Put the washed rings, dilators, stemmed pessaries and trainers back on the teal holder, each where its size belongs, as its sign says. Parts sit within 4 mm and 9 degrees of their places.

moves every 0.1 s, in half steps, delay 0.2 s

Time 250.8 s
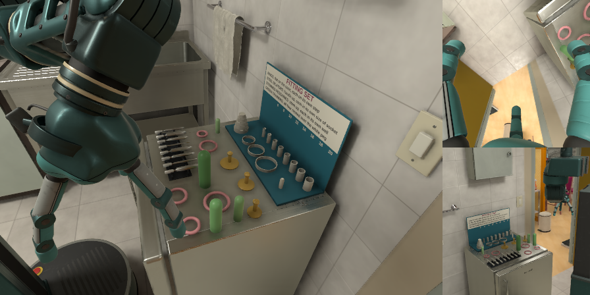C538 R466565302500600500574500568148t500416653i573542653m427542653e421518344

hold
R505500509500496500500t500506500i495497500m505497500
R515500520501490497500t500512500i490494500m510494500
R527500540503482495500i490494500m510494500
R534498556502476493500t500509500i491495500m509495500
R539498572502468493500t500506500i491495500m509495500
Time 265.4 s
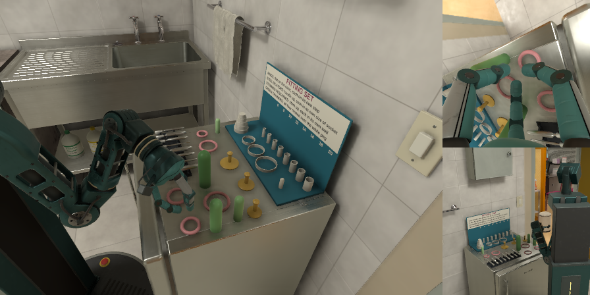C538 R476621356541590483427544553021t500481652i516509652m484509652e405630355

R455514604498472488500
R455514602496474489500
R453514603496472489500
R450512602496472489500
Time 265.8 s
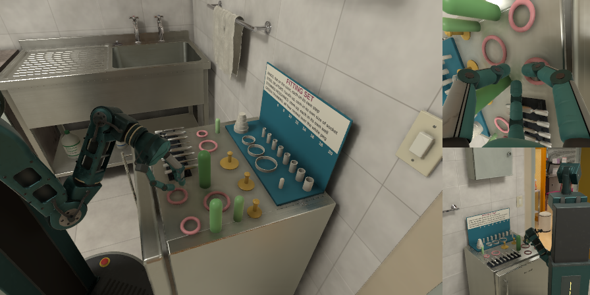C538 R467624378551585490423551537021t500481652i516509652m484509652e396631354

R448512600496472489500
R446510601496472487500
R446510601496470487500
R446510601496470487500
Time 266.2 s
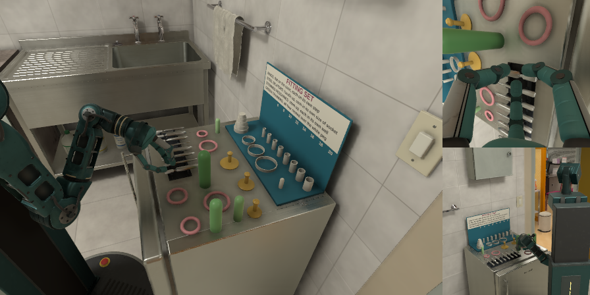C538 R455626402562579499423561517021t500481652i516509652m484509652e392632355

R448512600496472487500
R446512601496470487500
R445512599496470487500
R449512598496470487500
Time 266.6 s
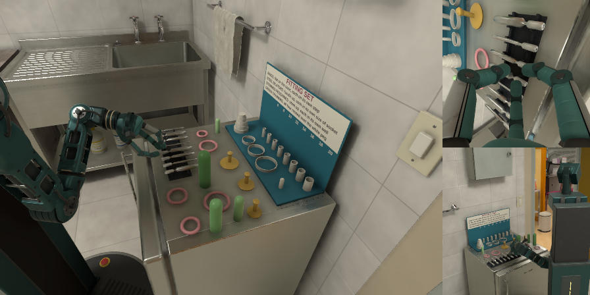C538 R445628421568573509427568501021t500481652i516509652m484509652e390631359

R455514592496472487500
R464516580496474489500
R479518561498478492500
R494518542498484494500
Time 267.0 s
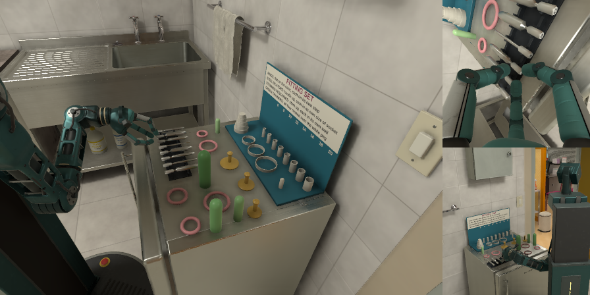C538 R435631441572566520436575484021t500481652i516509652m484509652e387630365

R500512521
R502504506500496500500
hold
hold
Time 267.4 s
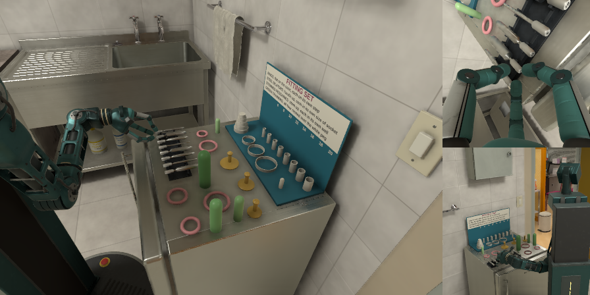C538 R434633446572564525439577479021t500481652i516509652m484509652e387630366

hold
hold
R509508503
R521518508
R526524511
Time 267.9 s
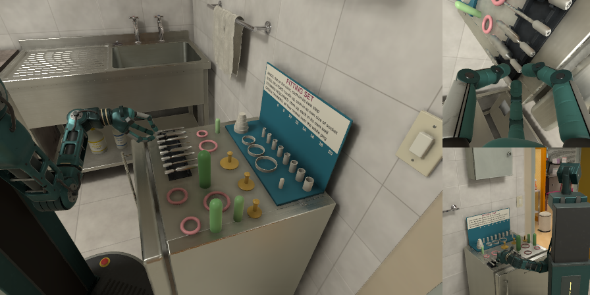C538 R435633446572564525439576479021t500481652i516509652m484509652e387630365

R524522509
R514512506
hold
R500500500
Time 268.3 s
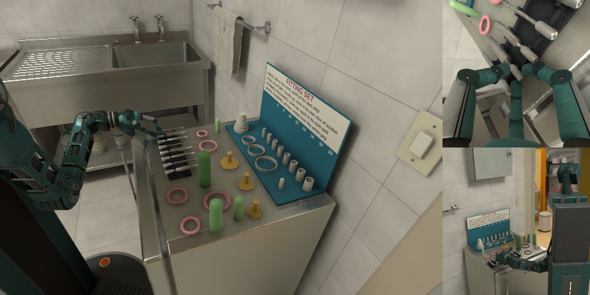C538 R440638448572565525439576479021t500481652i516509652m484509652e389630366

hold
Rt500503500i498499500m502499500
Rt500505500i496498500m504498500
hold
Rt500505500i496497500m504497500
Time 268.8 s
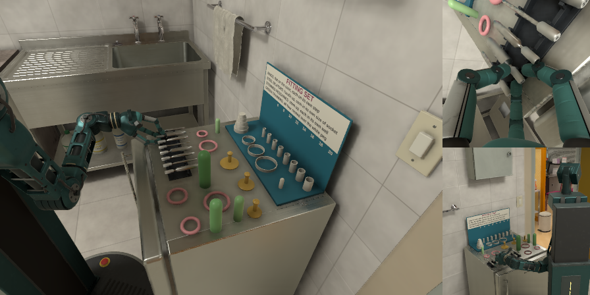C538 R440638448572565525439576479017t500483652i515508652m485508653e389630366

Rt500499500i495497500m504497500
Rt500499500i499500500m505497500
Rt500504498i496497497m504498497
Rt500509497i492495495m508496495
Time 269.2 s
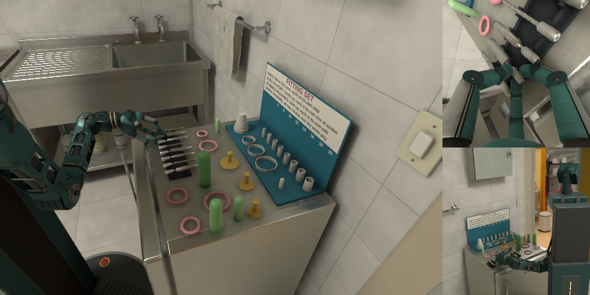C538 R440638448572564525439576479013t500484653i512507654m488507654e389630366

R502498499i491495495
R499482498i491495495m508496495
R500464500
R505442503
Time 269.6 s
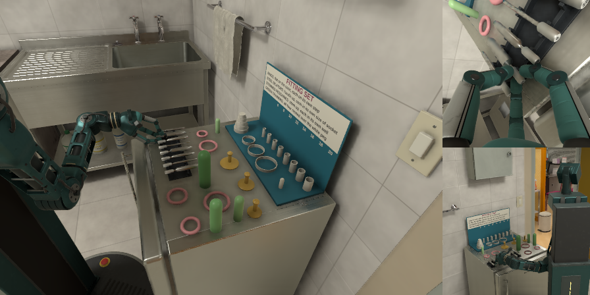C538 R440637448572564525439576479010t500487653i512507653m489506652e389630366

R514426506t500505497
R526418509t500503498i491496496
R537416509i491496496m507497497
R554422498503504501500i491496496m507497497
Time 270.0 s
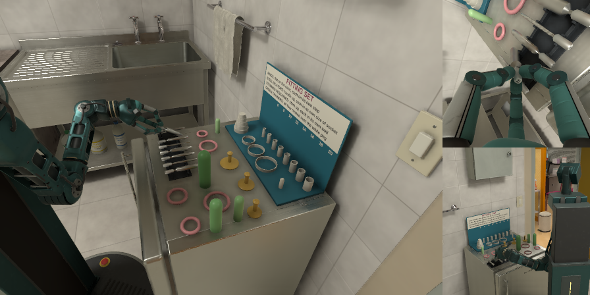C538 R443623449572565525439576479008t500489652i512507652m490506651e389628372

R570430484506508505500t500504498i491497496m507497497
R585442469506510506500i491497496m507497497
R592454459507510508500i491497496m507497497
R595464449505512509500i491497495m507498497
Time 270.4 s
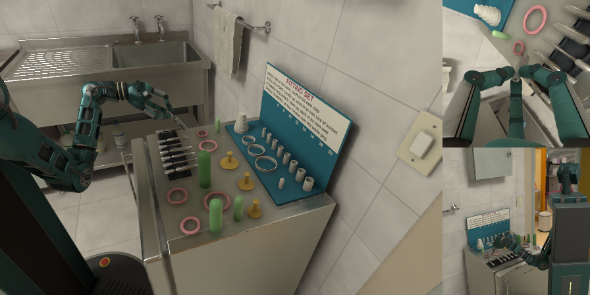C538 R457608447571567524435575483008t500488652i511507652m490506652e395625380

R595470447506512511500i491497495m508498496
R594476445506514511500i490497495m508498496
R595482443506514511500i491498496m508498496
R594486439506514513500i491498496m507498497
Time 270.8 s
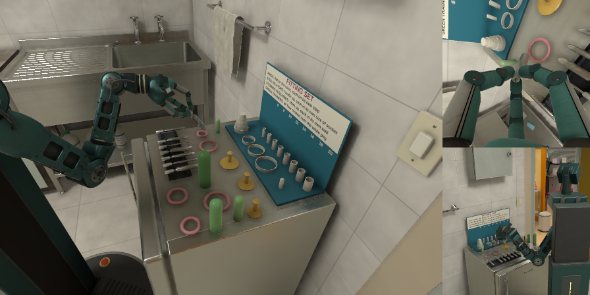C538 R477602436567571520428569492008t500488652i511507652m490506652e406622383

R593488437506514513500i491498496m507498497
R593490437506514513500i491498496m507498497
R593494437504514513500i491498496m508498496
R593496437504514513500i491498496m508498496
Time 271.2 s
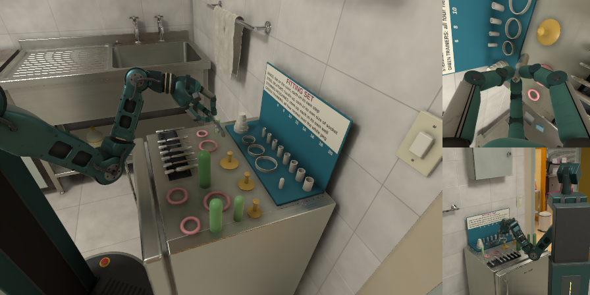C538 R497600423561577517421562503008t500488652i511507652m490506652e420617382

R593496437504514511500i490498496m508498496
R593498435504514511500i491498496m508499497
R593498435504514511500i491498496m508499497
R591498436504512511500i490498495m508499496
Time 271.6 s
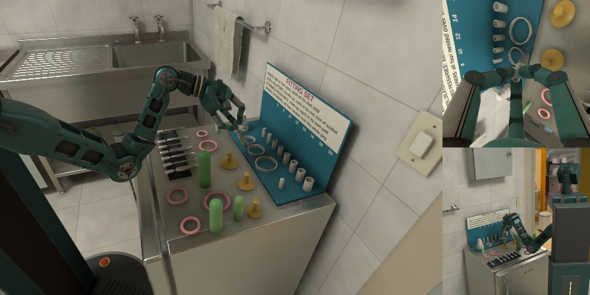C538 R517600410555583513416554512008t500488652i511507652m490506652e435611379

R591498436506512511500i490498495m509498496
R593498437506512511500t500503498i490498495m509499496
R593500437504512511500i490499496m508499496
R594500439503512510500i490499496m508499496
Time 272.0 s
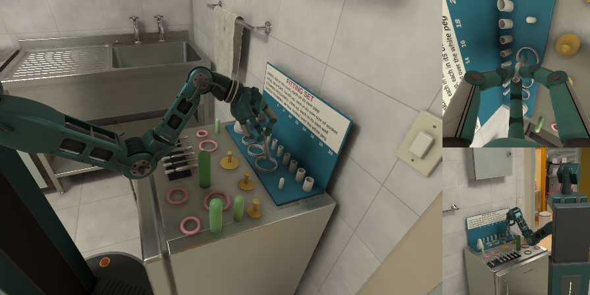C538 R539600395547588511413544523008t500488651i511507652m490506652e449602373

R595500443503512510500i490499496m508499497
R589502451502510508500i490499496m509499496
R578504461502508506500i490498496m509499497
R557508476501504504500i490498496m509499496
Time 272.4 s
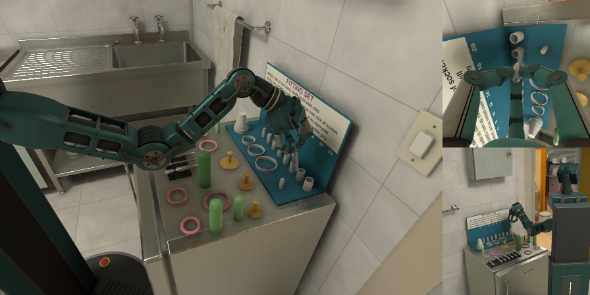C538 R556601384541591509412537530008t500488651i511507652m490506652e461587367

R537508491501502502500i490498496m509499497
R518506498i490498496m509499496
Ri490498496m509499496
Ri490498496m509499496
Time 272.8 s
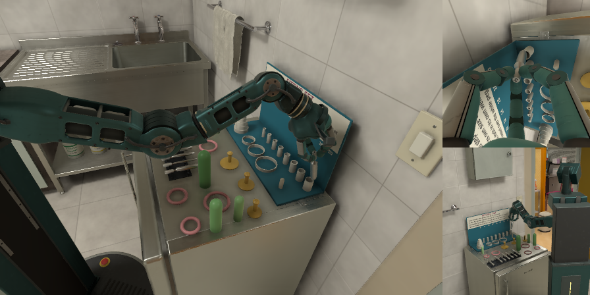C538 R565602380539592509412534532008t500488651i511507652m490506652e466577365

Ri490498496m509499496
Ri490498496m508499496
Ri490498496m508499496
R495502506i490498495m508499496
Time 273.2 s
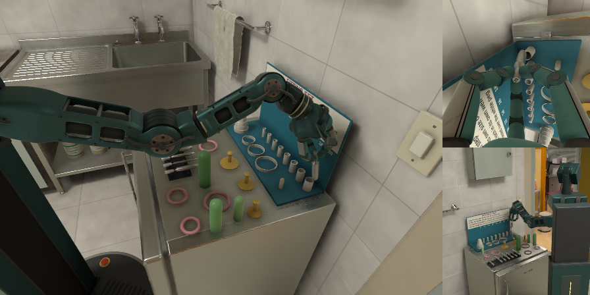C538 R565603380539592509412535532008t500488651i511507652m490506652e466578365

R491506511i490498495m509499496
R487512512i490498495m509499496
R489514512i490499496m509499496
R496518508i490499496m509499496
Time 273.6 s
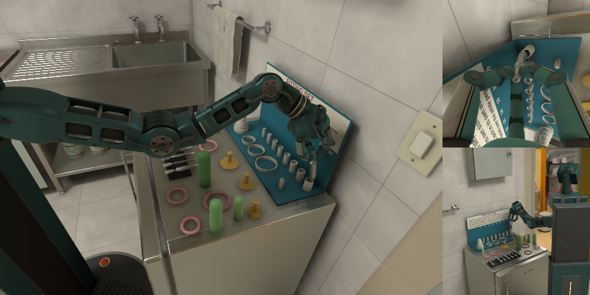C538 R564604382539591509412535532008t500488651i511507652m490506652e465580366

R504522505i490499496m509499496
R510520505i490498496m509499496
R516512505i490499496m509499496
R521508506i490498496m509499496
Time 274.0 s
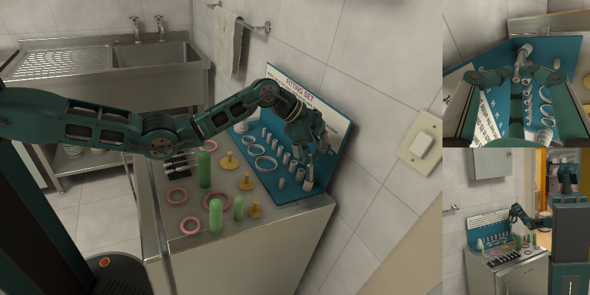C538 R564609384539592509412535532008t500488651i511507652m490506652e465581367

R523512505i490499496m509499496
R523516505i490499496m509499496
R516522505i490499496m509499496
R509520503i490499496m509499496
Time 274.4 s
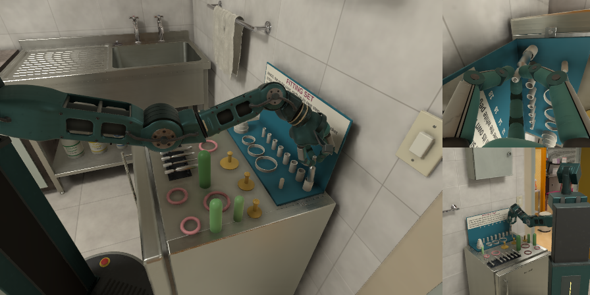C538 R569611385539592509412535532008t500488652i511507652m490506652e467573368

Ri491499496m509499496
Ri491499496m509499496
Ri491499496m509499496
Ri491499496m509499496
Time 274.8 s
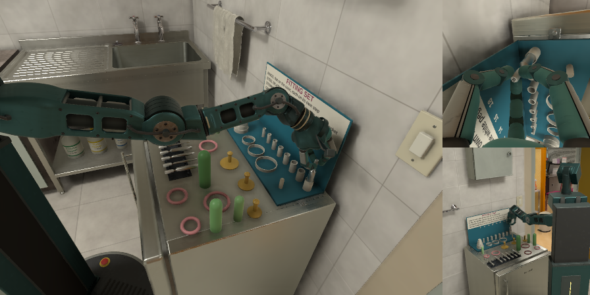C538 R570614385539592509412535532009t500487652i511507652m490506652e468571368

R500500500t500502499i495499498m504500498
Rt500499500i500500501m501500500
Ri501500500m499500500
Rt500498500i501501500m499501500
Rt500498499i502501499m498501499
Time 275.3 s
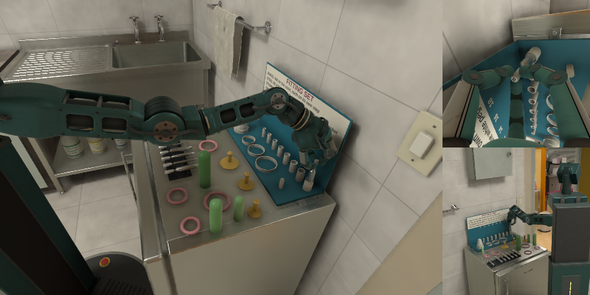C538 R570614385539592509412535532011t500486652i512507652m489507652e468571368

Rt500497500i502501500m498501500
Ri502501500m498501500
Rm497502500
R497490499t500498500i502501500
R493474498m498501500
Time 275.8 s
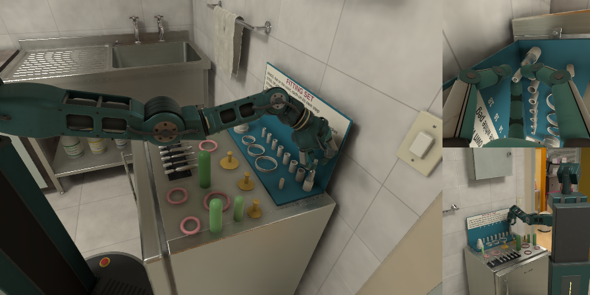C538 R570614385539591509412535532016t500483652i514508652m487508652e468571368

R484460501t500499501i501501501
R469454508497498497500
R447458519496494495500
R425472528494492494500
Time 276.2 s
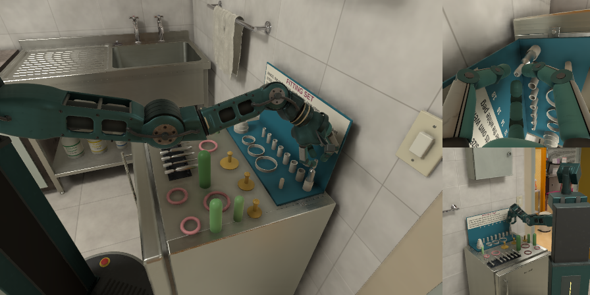C538 R567608385540591509412535532020t500482652i516509652m485509652e466577368

R408482535493490492500
R399490538493490490500
R393496540493488490500
R391502541493488490500
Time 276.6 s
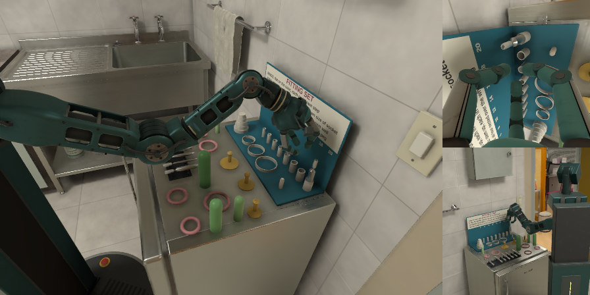C538 R551602391545589508413542525020t500482653i516509653m485509652e455594372

R389506539493488490500
R391512539494488489500
R392516536494488489500
R392518536494488489500
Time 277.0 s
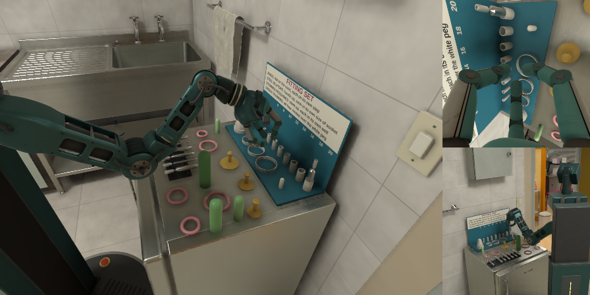C538 R528602399552585507415551515020t500482653i516509653m484509652e439609375

R389520535494488487500
R391524534494488487500
R391528532496486489500
R393530532496486489500
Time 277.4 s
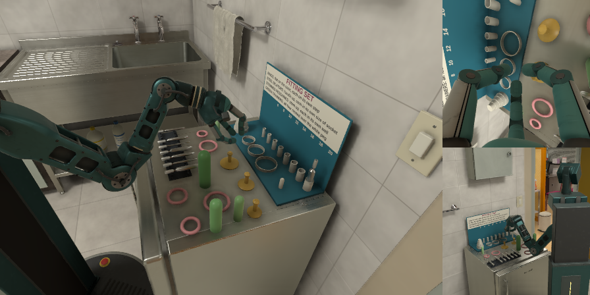C538 R505606407559580509419559505020t500482653i516509653m484509652e421621374

R394532529496488487500
R393536527496488487500
R393538525498486486500
R394540523498486488500
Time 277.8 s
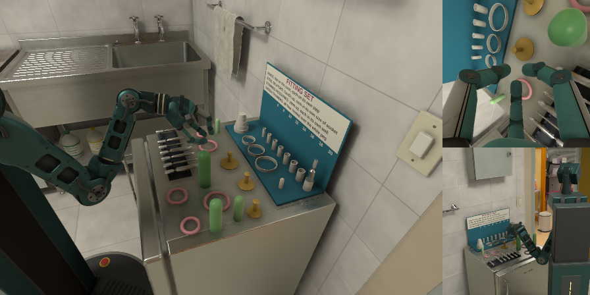C538 R483612413566574513425567496020t500482653i516509653m484509652e402629366

R396544522498486488500
R397548520498486486500
R403552518498486486500
R412554515500486485500
